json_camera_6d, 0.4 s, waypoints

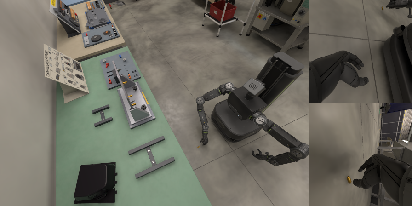R 540 459 1631, -48 76 45, 55 65 -52, 14, tips 12 21 105, 12 57 106, 5 36 62, -8 33 55, -18 33 50. L 1048 497 1493, 11 -48 87, 62 -65 -43, 30, tips 12 -18 104, 20 -61 106, 5 -61 106, -8 -34 55, -18 -33 50. Base. Camera 1701, -11 -57 -82
{"right": {"position": [0.540, 0.459, 1.631], "rotation": [0.689, 0.003, 0.724, 0.546, 0.655, -0.523], "gripper": 0.014, "thumb": [0.012, 0.021, 0.105], "index": [0.012, 0.057, 0.106], "middle": [0.005, 0.036, 0.062], "ring": [-0.008, 0.033, 0.055], "little": [-0.018, 0.033, 0.050]}, "left": {"position": [1.048, 0.497, 1.493], "rotation": [-0.774, -0.590, -0.229, 0.624, -0.651, -0.432], "gripper": 0.030, "thumb": [0.012, -0.018, 0.104], "index": [0.020, -0.061, 0.106], "middle": [0.005, -0.061, 0.106], "ring": [-0.008, -0.034, 0.055], "little": [-0.018, -0.033, 0.050]}, "base": [0.000, 0.000, 0.000]}

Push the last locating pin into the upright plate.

{"right": {"position": [0.521, 0.486, 1.645], "rotation": [0.700, 0.024, 0.714, 0.518, 0.672, -0.530], "gripper": 0.014, "thumb": [0.012, 0.021, 0.105], "index": [0.012, 0.058, 0.106], "middle": [0.005, 0.036, 0.062], "ring": [-0.008, 0.034, 0.056], "little": [-0.018, 0.033, 0.050]}, "left": {"position": [1.048, 0.497, 1.493], "rotation": [-0.774, -0.590, -0.229, 0.624, -0.651, -0.432], "gripper": 0.030, "thumb": [0.012, -0.017, 0.104], "index": [0.020, -0.061, 0.106], "middle": [0.005, -0.061, 0.106], "ring": [-0.008, -0.034, 0.055], "little": [-0.017, -0.033, 0.050]}, "base": [0.000, 0.000, 0.000]}
